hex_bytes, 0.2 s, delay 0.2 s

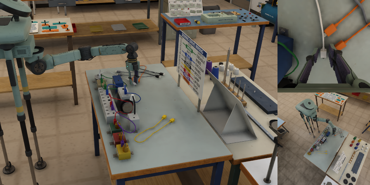R -24 1034 2023, 5 100 -7, 84 0 54, 31. Base. Camera 1060, 1 49 87, 100 -1 0

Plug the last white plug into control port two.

7FD8038028017E57FDE6A800800800
